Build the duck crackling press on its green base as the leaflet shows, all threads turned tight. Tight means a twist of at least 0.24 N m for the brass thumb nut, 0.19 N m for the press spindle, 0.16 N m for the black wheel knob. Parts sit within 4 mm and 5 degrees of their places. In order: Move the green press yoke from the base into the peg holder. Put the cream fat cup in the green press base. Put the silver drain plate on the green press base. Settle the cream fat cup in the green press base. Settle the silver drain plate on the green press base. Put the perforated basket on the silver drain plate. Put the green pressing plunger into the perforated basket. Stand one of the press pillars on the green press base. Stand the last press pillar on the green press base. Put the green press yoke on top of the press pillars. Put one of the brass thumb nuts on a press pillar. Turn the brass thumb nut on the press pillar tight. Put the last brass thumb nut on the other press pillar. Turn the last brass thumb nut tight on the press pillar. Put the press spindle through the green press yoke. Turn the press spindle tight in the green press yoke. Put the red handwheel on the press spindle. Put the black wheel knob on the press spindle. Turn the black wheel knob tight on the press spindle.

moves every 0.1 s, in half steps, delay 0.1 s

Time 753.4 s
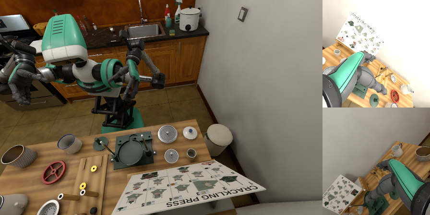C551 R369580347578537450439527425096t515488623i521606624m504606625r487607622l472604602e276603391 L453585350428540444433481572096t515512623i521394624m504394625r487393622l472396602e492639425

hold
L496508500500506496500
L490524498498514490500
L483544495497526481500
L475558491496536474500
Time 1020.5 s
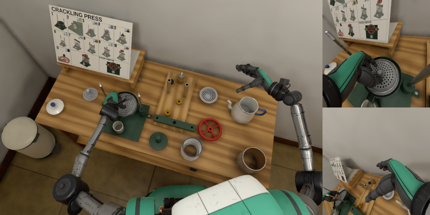C567 R582721379410542511512500599096t515488623i521606624m504606625r487607622l472604602e640732271 L449774375530594516548500412018t515476624i515429625m506457573r490460565l479461559e420717264

L502508500t500496500i500504500r500501500l500499500
Lt500502500i500499500l500500501
Lt500502500l500501500
L500500500l500501500
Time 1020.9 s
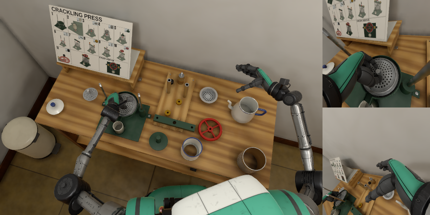C567 R582721378410542511512500599096t515488623i521606624m504606625r487607622l472604602e640732271 L449776375530594517548500412016t515475624i515431625m506457574r490460566l479461560e421718264

Lt500498500i500502500r500499500
Lt500495500i499504500
hold
Lt500496500i500504500
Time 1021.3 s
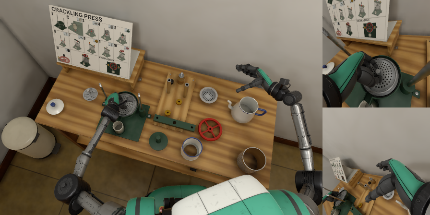C567 R582721379410542511512500599096t515488623i521606624m504606625r487607622l472604602e640732271 L449776375530594517548500412015t515474624i515431625m506457574r490460566l479461560e421719265

Lt500496500i500504500
Li500504500
Lt500497500i500504500
Lt500497500i501504500
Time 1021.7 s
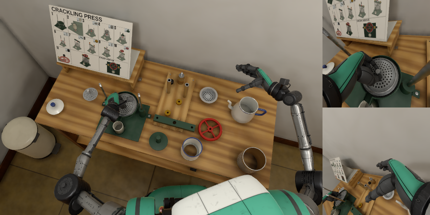C567 R582721378410542511512500599096t515488623i521606624m504606625r487607622l472604602e640732271 L449776375530594517548500412009t515470624i515435625m506457574r490460566l479461560e421718265

Lt500497500i501505500
Lt499496500i500505500
Lt500501500i500505500
Lt500496499i500505499
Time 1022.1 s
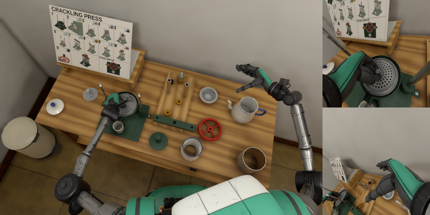C567 R582721378410542511512500599096t515488623i521606624m504606625r487607622l472604602e640732271 L449776375530594517548500412005t515468625i516440626m506457574r490460566l479461560e421718265

Lt501487496i502512495m500500497r500500498l500499498
Lt502478492i503519491r500500497l501500497
Lt503477491i504520491m500500497l501499497
Lm500500497r500500497l501499497
Lt502478492m500500497r500500497
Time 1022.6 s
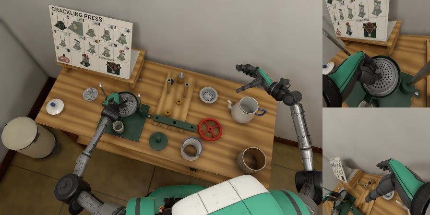C567 R582721379410542511512500599096t515488623i521606624m504606625r487607622l472604602e640732271 L449776375530594517548500412002t516466624i517441625m506456571r490460563l479461557e421719265

Li502521491m500500497l500500498
Lm500500497r500500497l500500498
hold
L496492500i491511495m500500497r500499497l500499498
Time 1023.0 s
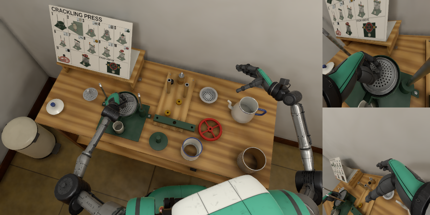C567 R582721378410542511512500599096t515488623i521606624m504606625r487607622l472604602e640732271 L450776375531594517547500412000t512462623i527451622m506456567r490460560l479460554e421719265

L492488502
L490480506t506483494i498503499m500500497l500499498
L484480504t507483494i500507497m500499498r499499498
L486478502l500499499
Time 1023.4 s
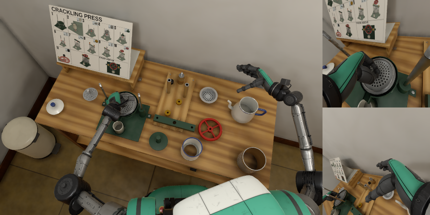C567 R582721378410542511513500599096t515488623i521606624m504606625r487607622l472604602e641732271 L451773375531594517547500412000t510459622i520457620m506456564r490459557l478459552e421718265

L490480502t506483493m500499499r499499499
L494484502t503504502i494487505m500501511r500502510l501502508
L496488502i494487505m500501508r500502507l501502506
hold
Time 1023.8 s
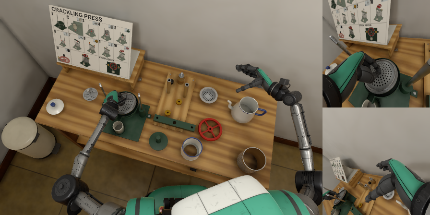C567 R582721378410542511512500599096t515488623i521606624m504606625r487607622l472604602e640732271 L449770375530594517548500412000t511458622i521452623m506457569r490460561l479460555e420717264

Lm500500503r500500502l500500502
Lm500500502
Lm500500502r500500502l500500502
Lt500502500i499499500m500500501
Lt500507500i499493500
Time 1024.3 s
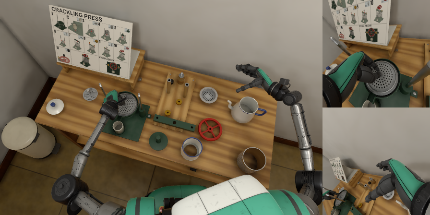C567 R582721378410542511512500599096t515488623i521606624m504606625r487607622l472604602e640732271 L449769375530594517548500412000t515462624i516444625m506457573r490460565l479460559e419716264

Lt501512500i499488500
Lt500514500i499486500
hold
hold
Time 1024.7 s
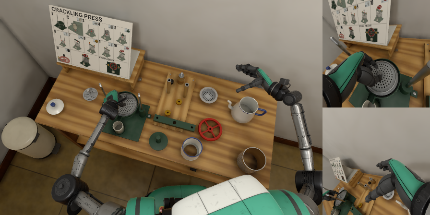C567 R582721379410542511512500599096t515488623i521606624m504606625r487607622l472604602e640732271 L449769375530594517548500412015t515474624i515432625m506457574r490460566l479460559e419716264

hold
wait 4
L500502500
L500508500
L500516500
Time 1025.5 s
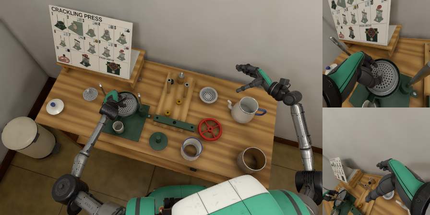C567 R582721378410542511512500599096t515488623i521606624m504606625r487607622l472604602e640732271 L449770375530594517548500412020t515478624i515429625m506457574r490460566l479460559e420716264

L500522500
L500522500
L500520500498498500500
L498516500
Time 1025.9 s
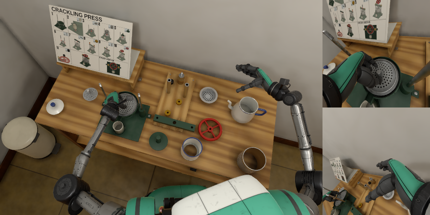C567 R582721379410542511512500599096t515488623i521606624m504606625r487607622l472604602e640732271 L449774375530594517548500412020t515478624i515429625m506457574r490460566l479460559e420718264

L498512500
hold
hold
hold
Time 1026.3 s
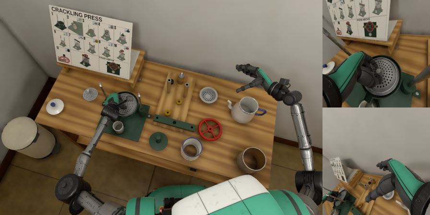C567 R582721378410542511512500599096t515488623i521606624m504606625r487607622l472604602e640732271 L449776375530594516549499413020t515478624i515429625m506457574r490460566l479460559e421719265

Lt500497500i500503500
L500500500t500496500i500505500
Lt500496500
Lt500496500i500505500
Li500505500
Lt500497500i500505500
